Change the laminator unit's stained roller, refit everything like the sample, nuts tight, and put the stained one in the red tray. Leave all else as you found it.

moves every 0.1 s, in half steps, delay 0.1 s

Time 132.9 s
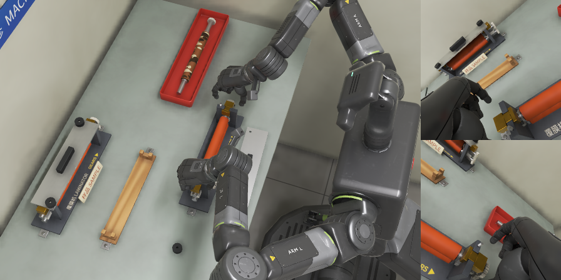C559 R522835489500600500405500531043t515507625i515586626m507544574r490541566l479539559e593772544 L499835418500600500595500469045t515494625i516412626m506457577r490460566l479460559e524769332

Lt500514498i506487498m501443536
Lm502453515
Lm501475502
hold
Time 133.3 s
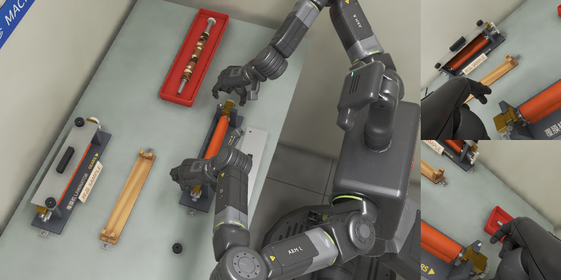C559 R522835489500600500405500531043t515507625i515586626m507544574r490541566l478539560e593772544 L499835418500600500595500469096t515511623i523395625m506403626r490460566l479460560e524769332

Lm500497500
hold
Rt500497500i501504500m499500507
Rt500490500i504511500m498504526
Rt500484499i506516499m498528544
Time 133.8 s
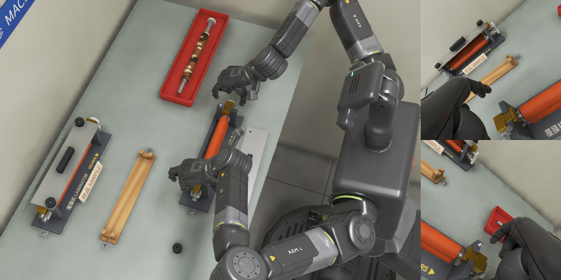C559 R522835489500600500405500531043t515507625i515587626m506544576r490541566l478539560e593772544 L499835418500600500595500469096t515512623i523394624m506394625r490460566l479460560e524769332

Rt500484498i504514498m501552541
Ri503507498m503556524
Rt500495499i503503499m500535505
Rm500517500
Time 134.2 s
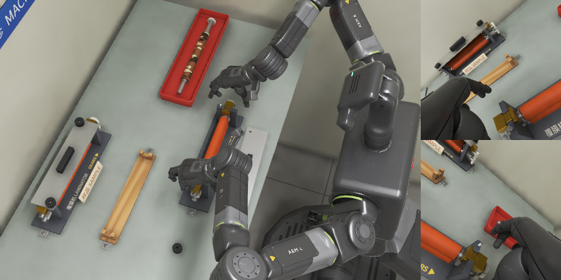C559 R522835489500600500405500531092t515490623i521604624m506590625r490541566l478539560e593772544 L499835418500600500595500469096t515512623i523394624m506394625r490460566l479460560e524769332

hold
hold
hold
hold
R505490490t500509502i500491502m500495500 L498502488t500491501i501504501m500504500
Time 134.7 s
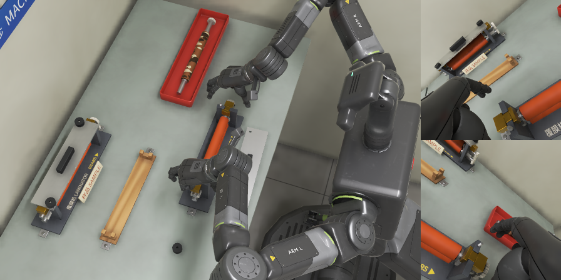C559 R522835489500600500405500531096t515488623i524606624m506606625r490541566l478539560e593772544 L499835418500600500595500469096t515512623i523394624m506394625r490460566l479460560e524769332

R509480476t500515502i500485502m500490500 L494506477t500485501i501510501m500510500
R515478455t500515501i500485501m500488500e480472477 L491510461t500485501i500512501m500512500
R521482436500498500500t500511500i500489500m500488500e468468466 L488510451t500487500i500512500m500512500
R526490424t500509500i500490500m500488500e457470459 L484512446t500487500i500511500m500512500
